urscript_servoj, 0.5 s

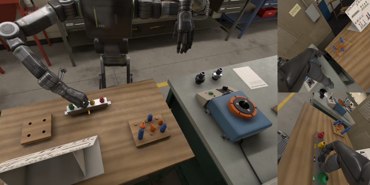R joints 80 48 -102 92 -69 42 130, 457 -157 898, 0 -1 -100, 19 98 -1, 22, tips 15 27 125, 25 65 126, 6 64 126, -10 43 56, -22 42 51. L joints 103 86 -63 128 91 -93 41, 335 351 1223, 0 0 -100, -100 0 0, 96, tips 15 12 123, 21 -106 124, 4 -106 125, -13 -107 122, -28 -104 102. Torso joints 362. Base. Camera 967 98 1640, -62 9 -78, 7 100 6
servoj([1.3950, 0.8384, -1.7813, 1.6060, -1.2042, 0.7417, 2.2701]) # right
rq_move(196) # right
set_thumb([0.015, 0.027, 0.125]) # right
set_index([0.025, 0.065, 0.126]) # right
set_middle([0.006, 0.064, 0.126]) # right
set_ring([-0.010, 0.043, 0.056]) # right
set_little([-0.022, 0.042, 0.051]) # right
servoj([1.7899, 1.5035, -1.0916, 2.2283, 1.5796, -1.6276, 0.7177]) # left
rq_move(0) # left
set_thumb([0.015, 0.012, 0.123]) # left
set_index([0.021, -0.106, 0.124]) # left
set_middle([0.004, -0.106, 0.125]) # left
set_ring([-0.013, -0.107, 0.122]) # left
set_little([-0.028, -0.104, 0.102]) # left
set_torso([0.362])
set_base([0.000, 0.000, 0.0000])

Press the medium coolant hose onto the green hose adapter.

servoj([1.3454, 0.6910, -1.6753, 1.3451, -1.0225, 1.1493, 1.6605]) # right
rq_move(162) # right
set_thumb([0.015, 0.021, 0.125]) # right
set_index([0.024, 0.071, 0.126]) # right
set_middle([0.006, 0.072, 0.126]) # right
set_ring([-0.010, 0.041, 0.062]) # right
set_little([-0.021, 0.040, 0.055]) # right
servoj([1.7895, 1.5038, -1.0920, 2.2276, 1.5795, -1.6269, 0.7169]) # left
set_base([0.000, 0.000, 0.0003])
